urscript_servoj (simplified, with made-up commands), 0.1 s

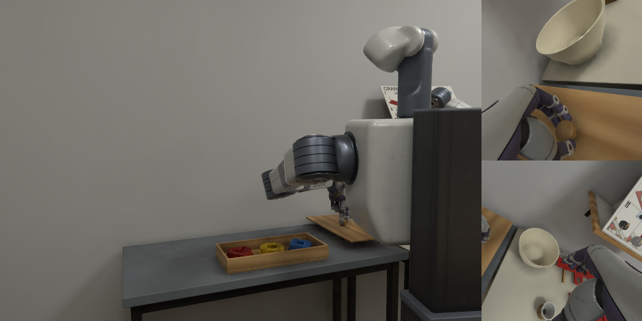R joints 76 54 -44 109 -115 99 -139, 557 -285 1141, 0 0 -100, 100 0 0, 96, tips 15 -12 123, 21 106 124, 4 106 125, -13 107 122, -28 104 102. L joints 70 10 -79 65 52 -54 29, 675 -51 861, 0 0 -100, -86 51 0, 22, tips 15 -26 124, 25 -63 126, 6 -63 125, -9 -41 59, -21 -40 54. Torso joints 687. Base. Camera -766 446 1281, 99 -5 -11, -6 -100 -3
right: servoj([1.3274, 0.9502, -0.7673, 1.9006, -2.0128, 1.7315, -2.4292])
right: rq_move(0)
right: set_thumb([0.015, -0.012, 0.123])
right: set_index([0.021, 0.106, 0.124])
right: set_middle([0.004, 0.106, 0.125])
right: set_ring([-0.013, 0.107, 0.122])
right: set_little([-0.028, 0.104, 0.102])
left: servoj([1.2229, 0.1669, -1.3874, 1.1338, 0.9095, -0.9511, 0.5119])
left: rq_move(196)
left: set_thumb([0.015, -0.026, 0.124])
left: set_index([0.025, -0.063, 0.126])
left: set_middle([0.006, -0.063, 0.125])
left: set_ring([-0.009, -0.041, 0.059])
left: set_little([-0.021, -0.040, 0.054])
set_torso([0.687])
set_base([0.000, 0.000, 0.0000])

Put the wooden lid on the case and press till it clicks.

right: servoj([1.3277, 0.9499, -0.7678, 1.9032, -2.0135, 1.7330, -2.4268])
left: servoj([1.2556, 0.2228, -1.3598, 1.2209, 0.9676, -0.9971, 0.4549])
left: rq_move(236)
left: set_thumb([0.020, -0.067, 0.105])
left: set_index([0.021, -0.042, 0.117])
left: set_middle([0.005, -0.044, 0.115])
left: set_ring([-0.010, -0.041, 0.057])
left: set_little([-0.021, -0.041, 0.052])
set_base([0.000, 0.000, -0.0001])
